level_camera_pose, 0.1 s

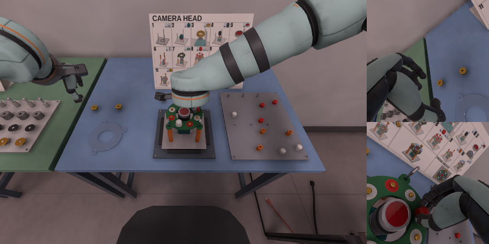R 43 385 331, 3 100 2, 35 -3 93, 12, tips 12 27 105, 20 51 105, 5 53 105. L -284 305 315, 1 100 0, 35 0 -94, 25, tips 13 -13 91, 13 -66 91, 5 -36 63. Base. Head 0 48. Camera 508, 0 82 58, 100 0 0
R511596333503600502535497593012t500500500i500500500m500500500 L429576329501600500535500406025t500500500i500500500m500500500 B500500500 E500500

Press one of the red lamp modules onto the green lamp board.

R511597333503600501535497593015t500499500i500502500m500502500
